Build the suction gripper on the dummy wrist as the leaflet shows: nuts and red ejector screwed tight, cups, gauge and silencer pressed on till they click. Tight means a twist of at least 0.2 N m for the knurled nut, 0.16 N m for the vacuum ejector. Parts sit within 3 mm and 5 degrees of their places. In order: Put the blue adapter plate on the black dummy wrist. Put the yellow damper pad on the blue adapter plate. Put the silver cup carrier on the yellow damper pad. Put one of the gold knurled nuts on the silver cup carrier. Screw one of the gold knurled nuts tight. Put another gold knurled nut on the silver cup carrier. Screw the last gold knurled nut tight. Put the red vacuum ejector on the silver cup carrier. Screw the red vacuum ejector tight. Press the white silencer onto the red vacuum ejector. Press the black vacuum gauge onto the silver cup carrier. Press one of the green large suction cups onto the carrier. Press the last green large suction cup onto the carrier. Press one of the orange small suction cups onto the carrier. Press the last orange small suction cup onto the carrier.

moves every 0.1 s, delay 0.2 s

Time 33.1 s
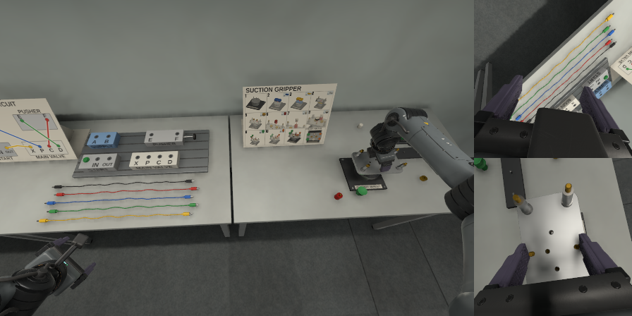C561 R650680345550587502503500400079e621592276 L383654259468588535437453562094e359571181

R500503500
R500501500
R500500501
R500500501
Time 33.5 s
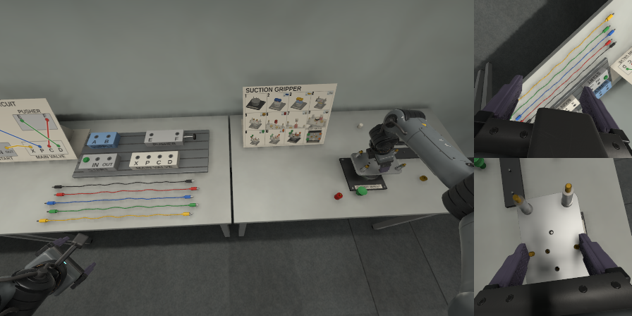C561 R650682345550587501503500400079e620593276 L383654259468588535437453562094e359571181

R500501501
R500501501
hold
R500499501
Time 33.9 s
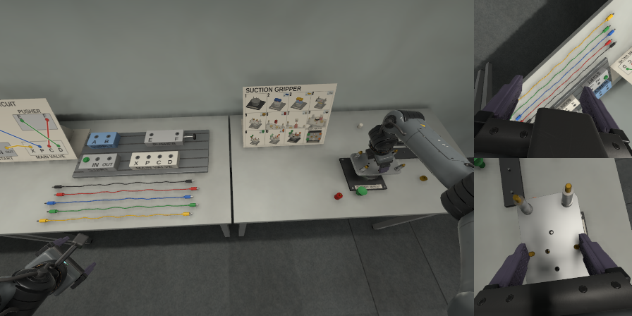C561 R650683345550587502503500400079e619594276 L383654259468588535437453562094e359571181

hold
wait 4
R501497501
hold
hold
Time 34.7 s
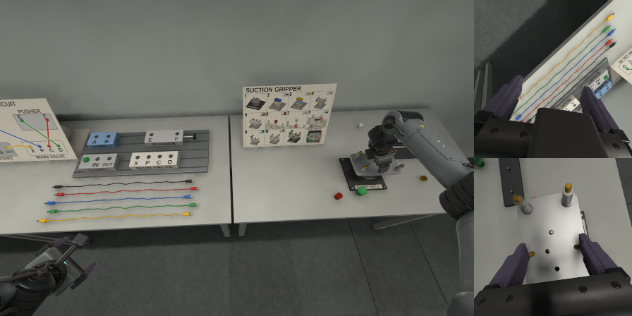C561 R650683345550587502503500400079e619594276 L383654259468588535437453562094e359571181

R500498501
hold
R500501501
R500507501
R500509501
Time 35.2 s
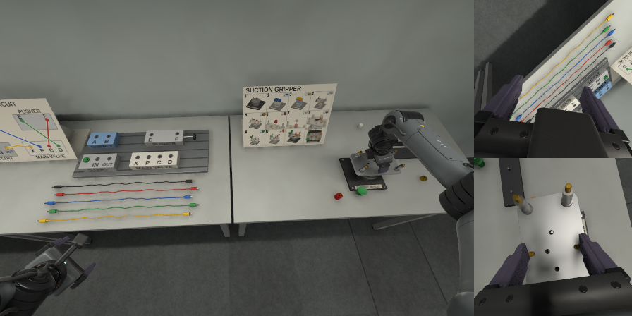C561 R650683345550587501503500400079e619594276 L383654259468588535437453562094e359571181

R500507501
R500503501
hold
hold
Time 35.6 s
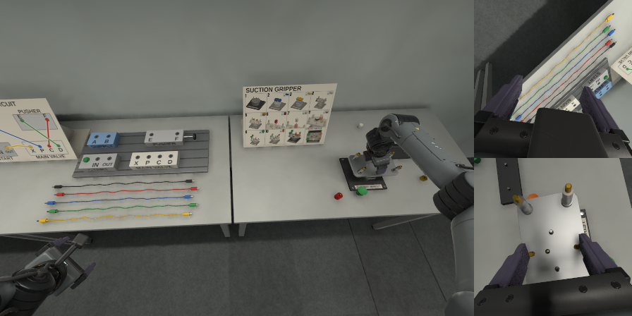C561 R650687345550587502503500400079e618596277 L383654259468588535437453562094e359571181

R501500501500500500513
hold
hold
hold
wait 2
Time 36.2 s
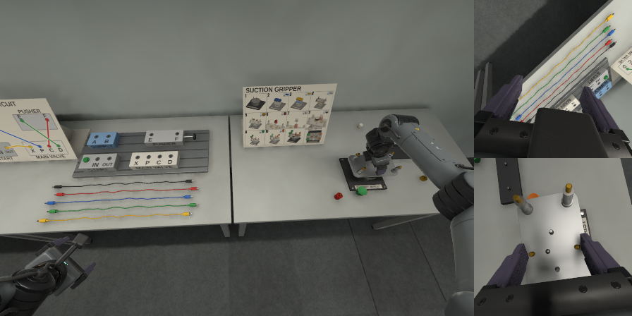C561 R650687345550587502503500400092e618596277 L383655259468588535437453562094e359571180

hold
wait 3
R499501499
hold
hold
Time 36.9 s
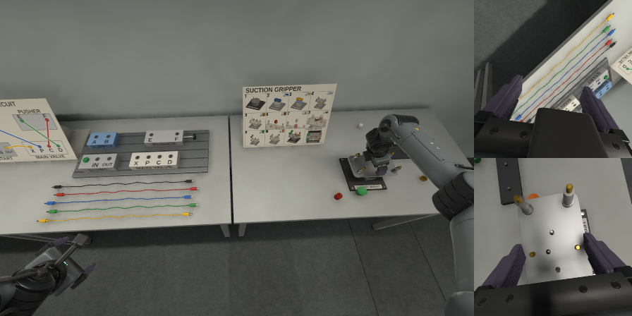C561 R650687345550587502503500400092e618596277 L383655259468588535437453562094e359571180

hold
R500489499500499500500
R500479495501497500500
R500478486501492500500
R500483474501486500500
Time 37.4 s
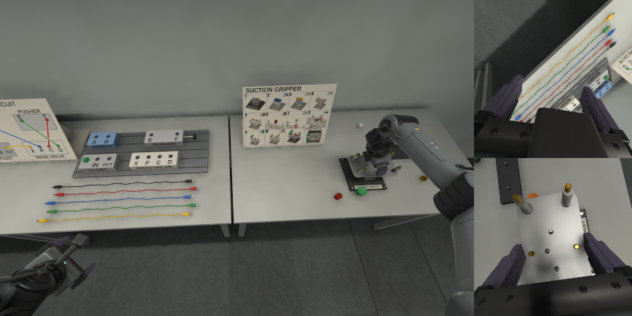C561 R650684344550587503505500400092e621593274 L383654259468588535437453562094e359571180

R498486468502482501500
R497489461503478502500
R495491454503474502500
R494493448503471502500
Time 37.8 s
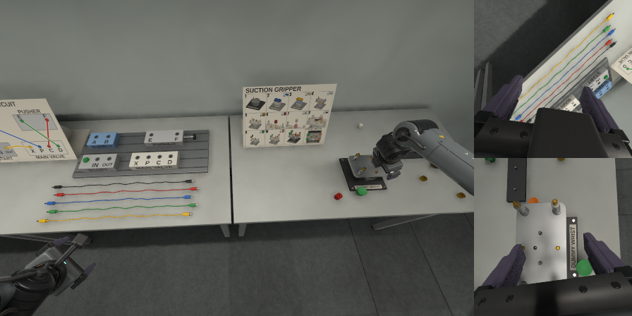C561 R649677333548586516527503404092e638583255 L383655259468588535437453562094e359572180

R493495446502470503500
R494495454502475503500
R495496468502482503500e503468469
R496497483501489502500e501484481
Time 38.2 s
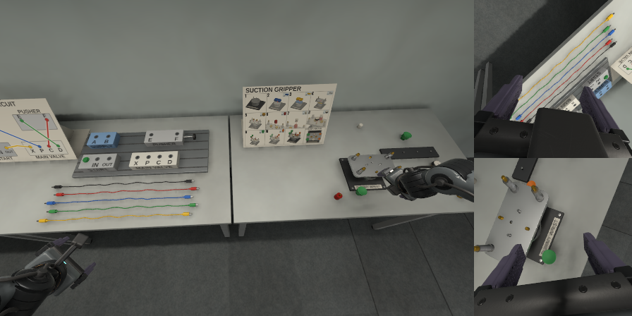C561 R647674314536587535560507420092e646566235 L383655259468588535437453562094e359571180

R498498492501494501500
R500500497
hold
hold
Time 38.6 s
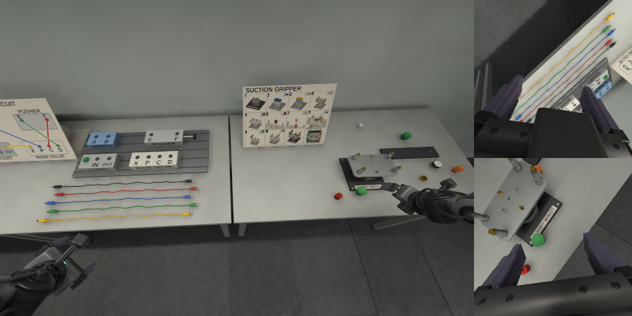C561 R645672304527586543574510433092e647556226 L383654259468588535437453562094e359571180

hold
B500497501
B499491502
B498482503
B497474505
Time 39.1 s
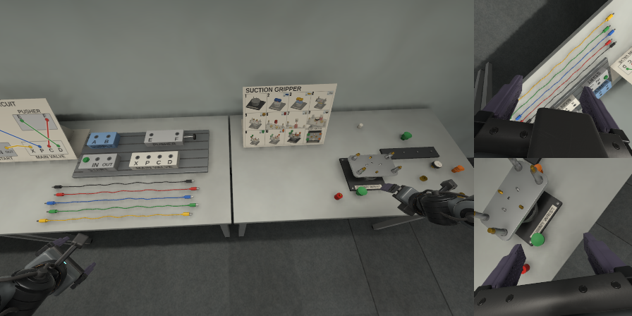C561 R645673304526586543574511433092e647556226 L382654259468588535437453562094e359571180

B496466507
B495459508
B494452509
B494447510
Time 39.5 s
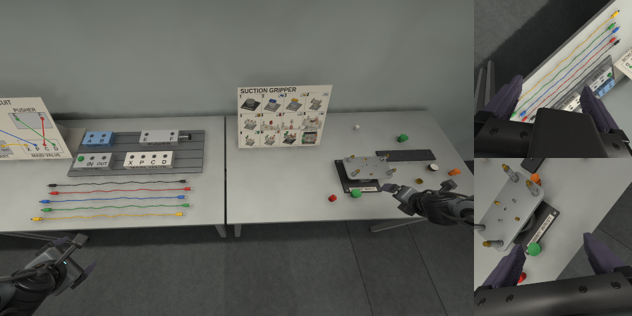C561 R645673304526586543574511433092e650557226 L382654259468588535437453562094e361571180

B494442512
B493437513
B493434513
B493433513
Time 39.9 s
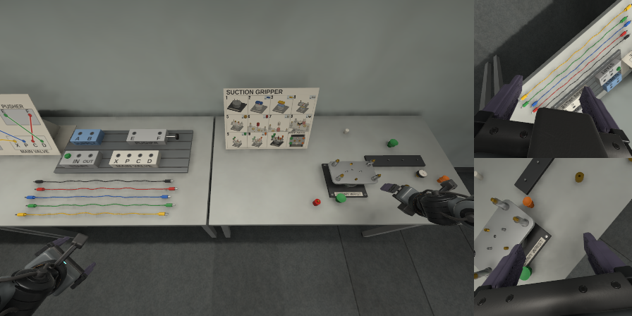C561 R645673304526586543574511433092e651557227 L382654259468588535437453562094e363572180

B493432513
B492431514
B492431514
B493433513
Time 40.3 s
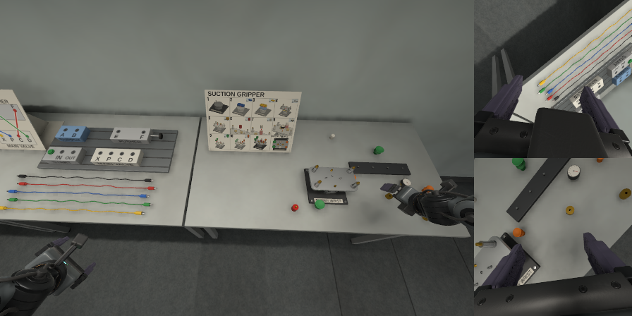C561 R645673304526586543574511433092e651557227 L383654259468588535437453562094e363572180

B493437512
B494441512
B494446511
B494451510
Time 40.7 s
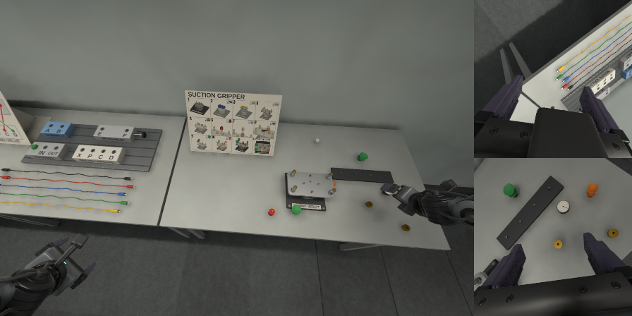C561 R645673304526586543574511433092e650557227 L383654259468588535437453562094e362571180

B495457508
B496464507
B497471506
B498479504
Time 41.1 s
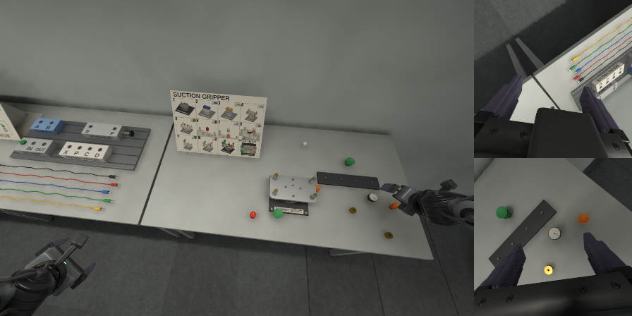C561 R645672304526586543574510433092e649556226 L383655259468588535437453562094e360571180

B499488502
B499495501
hold
hold
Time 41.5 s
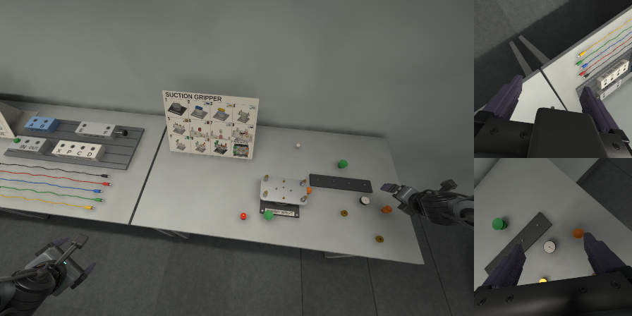C561 R645672304526586543574510433092e647556226 L383655259468588535437453562094e358571180

hold
hold
hold
R499506492497492502460
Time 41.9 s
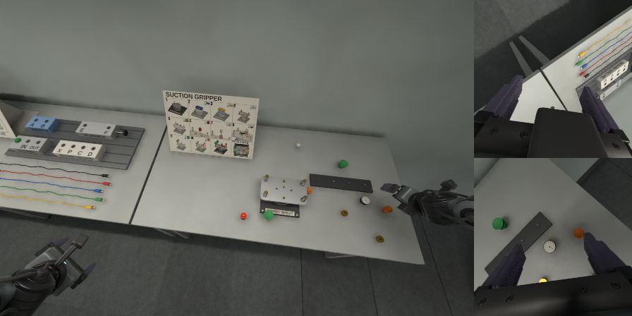C561 R645673304526586543574511433092e647556226 L383654259468588535437453562094e359571180

R497512484493483504460
R496519473488473504460
R496525465484464504500
R496530460481460502460
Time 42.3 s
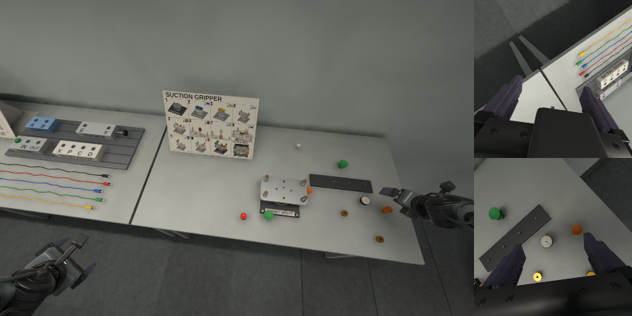C561 R644676299516590540584509447089e647555225 L383654259468588535437453562094e359571180

R497531459481459500473
R498534460481460497500
R500534463483462494500
R500528474489473495500
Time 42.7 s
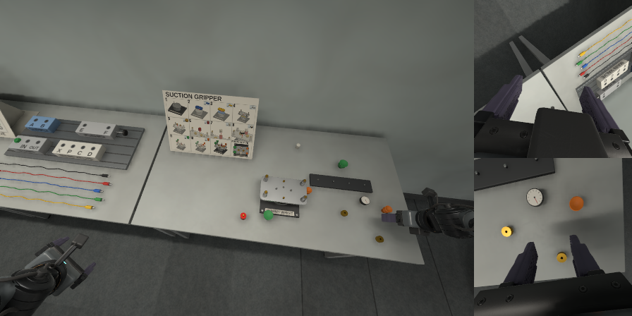C561 R643690282497599516600503503042e647559230 L383654259468588535437453562094e359571180

R500521486494486497500
R501512494497494498500
R500505498
R500502499500499500500
